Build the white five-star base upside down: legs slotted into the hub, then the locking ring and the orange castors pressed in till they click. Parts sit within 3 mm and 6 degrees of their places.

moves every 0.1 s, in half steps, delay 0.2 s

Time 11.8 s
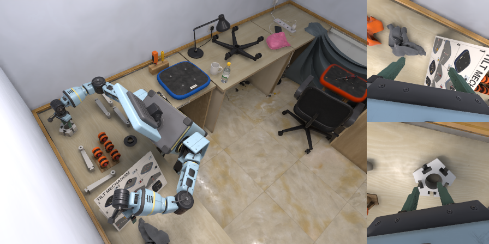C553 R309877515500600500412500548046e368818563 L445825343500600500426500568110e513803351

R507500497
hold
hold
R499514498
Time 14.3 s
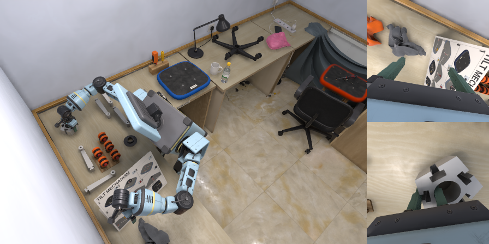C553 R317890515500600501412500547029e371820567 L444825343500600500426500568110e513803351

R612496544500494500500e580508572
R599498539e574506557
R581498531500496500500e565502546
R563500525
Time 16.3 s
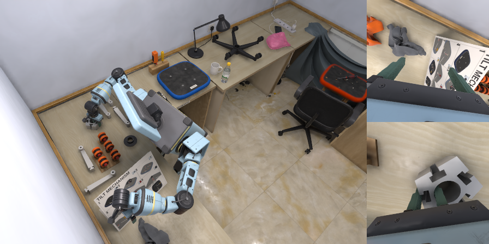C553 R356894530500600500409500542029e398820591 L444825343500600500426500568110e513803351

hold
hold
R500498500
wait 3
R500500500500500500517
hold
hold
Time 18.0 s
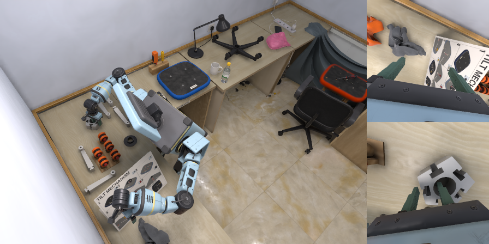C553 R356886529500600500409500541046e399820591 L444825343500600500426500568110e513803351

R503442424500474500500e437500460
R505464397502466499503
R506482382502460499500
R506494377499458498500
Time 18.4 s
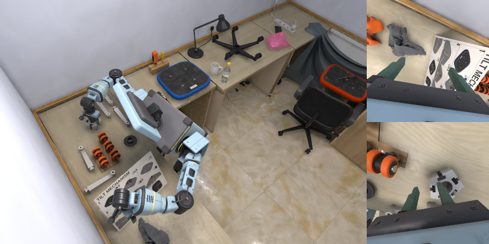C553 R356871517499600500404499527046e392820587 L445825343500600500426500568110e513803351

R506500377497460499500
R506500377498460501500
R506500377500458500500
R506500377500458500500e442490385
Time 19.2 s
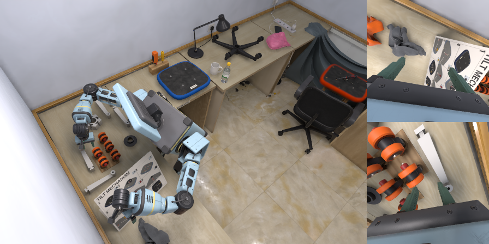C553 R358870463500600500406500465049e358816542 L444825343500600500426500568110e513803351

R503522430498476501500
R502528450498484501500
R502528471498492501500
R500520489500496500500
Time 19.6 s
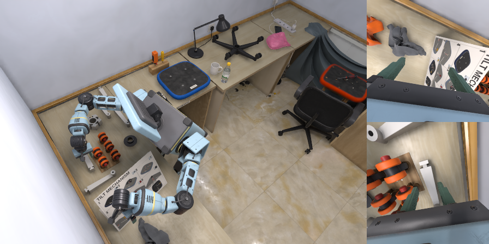C553 R359874444500600500416500445049e355816522 L445825343500600500426500568110e513803351

R499510498
hold
hold
R503514503
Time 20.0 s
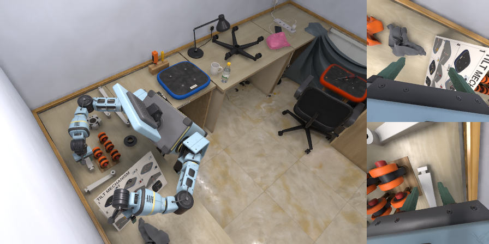C553 R359877441500600500418500443049e355818517 L444825343500600500426500568110e513803351

R504532505
R504548505
R503558503
R503556501e501514497
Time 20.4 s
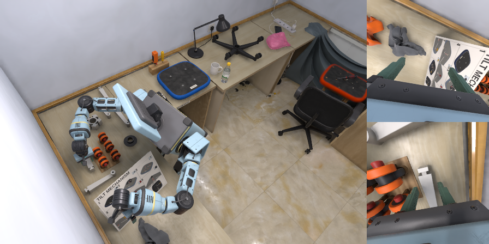C553 R359882442500600500418500443049e355820518 L444825343500600500426500568110e513803351

R500544500
R500528500498500501500
R500518500
hold
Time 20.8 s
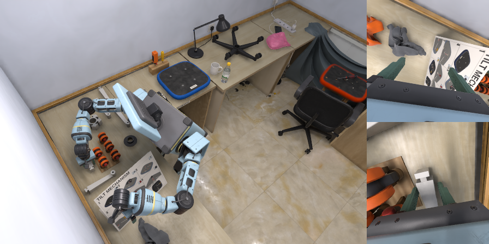C553 R360893442500600500418500443049e355823517 L444825343500600500426500568110e513803351

hold
R500500500500500500460
R500500500500500500460
R500500500500500500460
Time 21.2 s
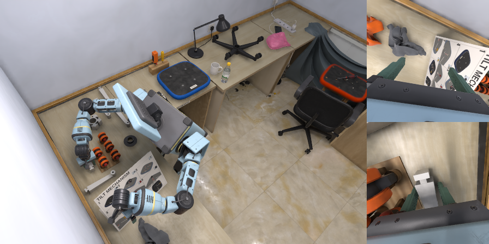C553 R360894442500600500418500443049e355825517 L444825343500600500426500568110e513803351

R500500500500500500490
R500500500500500500490
R500500500500500500490
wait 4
R500486500
R501466502
R499436503
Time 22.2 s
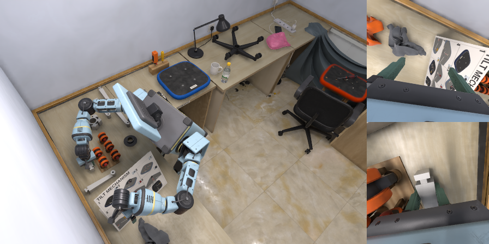C553 R360894442500600500418500443035e355825517 L444825343500600500426500568110e513803351

R497416508500496500500
R489412526500488500500
R481424550503480501500
R467446581503470501500
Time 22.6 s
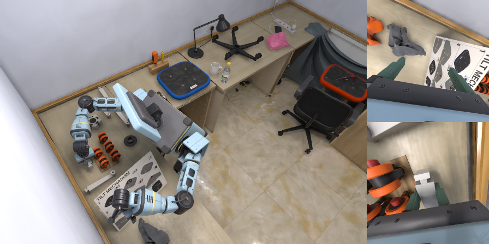C553 R360882443500600499419499442035e355820520 L444825343500600500426500568110e513803351

R458468607502460499500
R451486618500456500500e526498612
R452496620500454500500e535498611
R453500621503454501500
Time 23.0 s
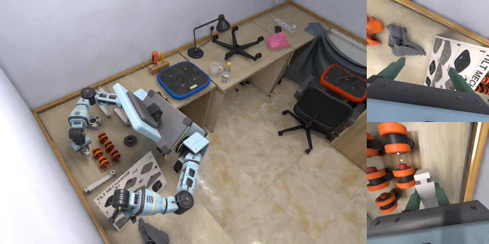C553 R353870460500600500434500425035e357816537 L444825343500600500426500568110e513803351

R453500621503454501500
R452500620500454500500
R450498620500454500500
R452498620501452502500
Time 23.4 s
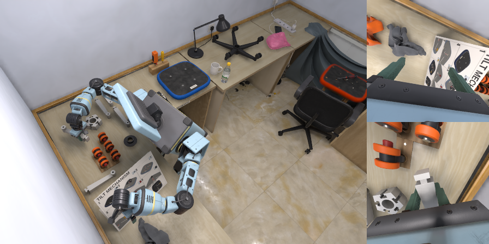C553 R343869487500600500463500407035e366817560 L444825343500600500426500568110e513803351

R453502617501454502500
R457512605501460502500
R464522589501464502500e532508533
R474534566503474501500e521508522
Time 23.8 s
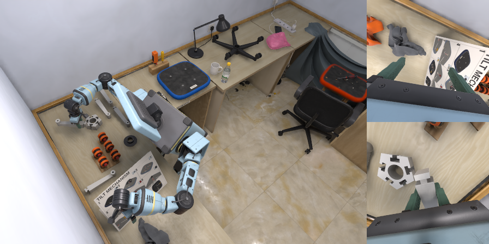C553 R333870513500600499498499400035e378818575 L444825343500600500426500568110e513803351

R484540541501484502500e511504511
R490532519501492502500e504500505
R498522505e501500504
R500510500e501500502
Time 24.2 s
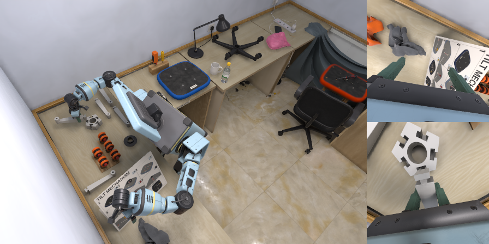C553 R327877529500600500518500402035e383819580 L444825343500600500426500568110e513803351

Re500502500
hold
hold
hold
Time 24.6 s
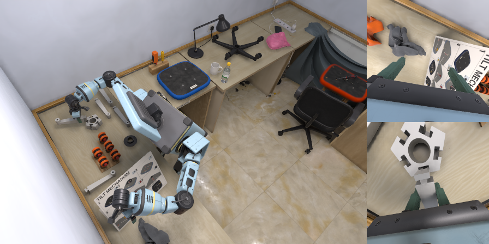C553 R327880530500600500519500402035e383819581 L444825343500600500426500568110e513803351

R500502500
R500506500
R502506499
R502506499498498501500
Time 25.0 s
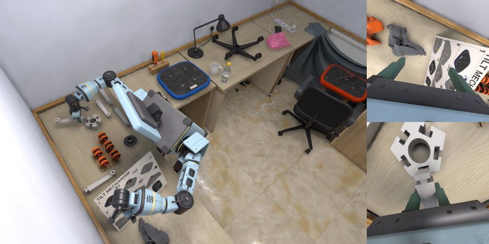C553 R327880530500600500519500402035e383819581 L444825343500600500426500568110e513803351

R503506501
R503506501
R502506499
R500508500
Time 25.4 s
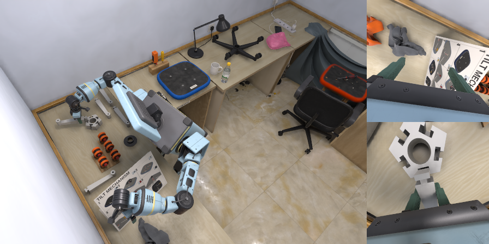C553 R327882530500600500520500402035e384819581 L444825343500600500426500568110e513803351

R500508500
R500508500
R500508500
R500508500
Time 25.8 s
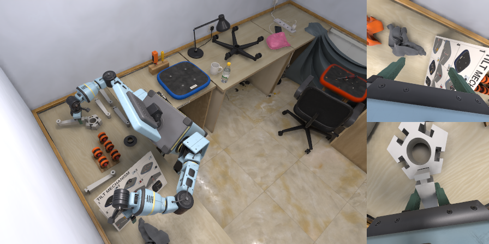C553 R327884530500600500520500402035e383819581 L444825343500600500426500568110e513803351

R500508500
R500508500
R500508500
R500508500
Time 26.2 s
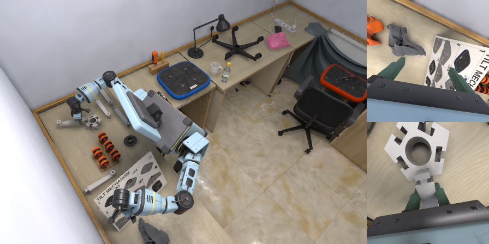C553 R327886530500600500520500402035e383819581 L444825343500600500426500568110e513803351

R500508500
R500510500
R500510500
R499508498
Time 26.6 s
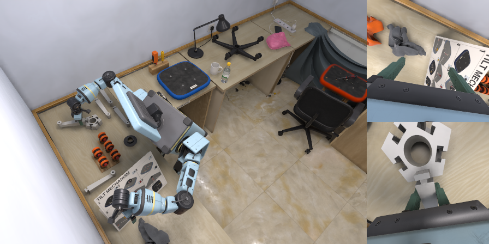C553 R327888530500600500520500402035e383819580 L444825343500600500426500568110e513803351

R499508498
R500508500
R500508500
R500508500
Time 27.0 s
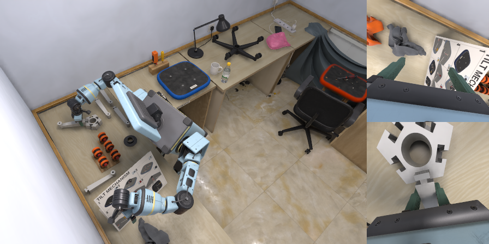C553 R327890530500600500520500402035e383819580 L444825343500600500426500568110e513803351

R500510500
R500510500
R500508500
R500508500
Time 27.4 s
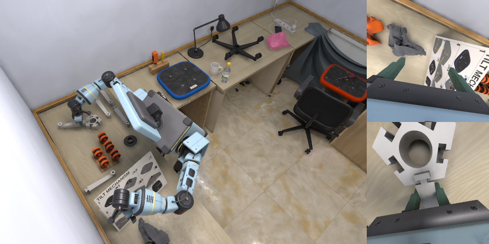C553 R327893530500600500520500402035e382819580 L444825343500600500426500568110e513803351

hold
R500502500500500500514
R500502500
hold
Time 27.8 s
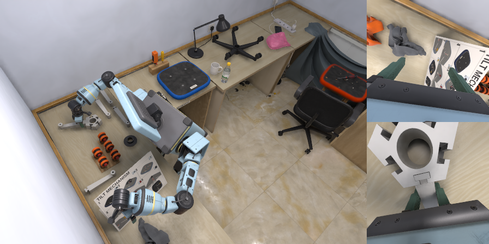C553 R327894530500600500520500402035e382819579 L444825343500600500426500568110e513803351

hold
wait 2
R500486500
R500468500
R501442497500502500500
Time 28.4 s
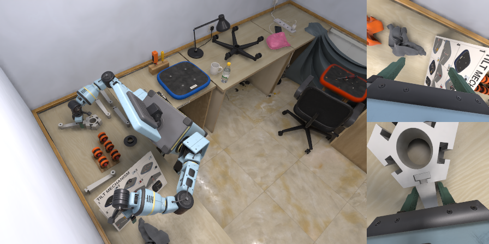C553 R327894530500600500520500402049e382819579 L444825343500600500426500568110e513803351

R503420492500504500500
R510418477501514502500e501502502
R519428454501528502500e488502492
R530450422498548501500e476498477
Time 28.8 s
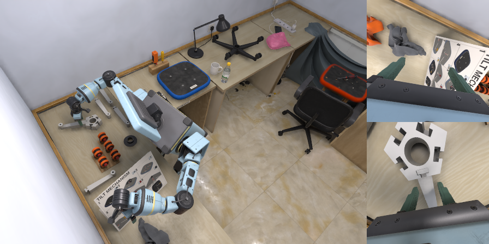C553 R327882529500600499518499402049e383818581 L444825343500600500426500568110e513803351

R539474397496562501500e463496465
R545490384496568501500
R546496381494572500500
R546502381494572500500
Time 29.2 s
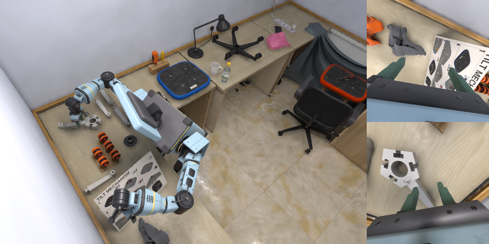C553 R334871513498600499485498401049e379818576 L445825343500600500426500568110e513803351

R546502381494572500500
R546500381494574500500e448492415
R547502383493574498500e453488407
R546500381491572499500
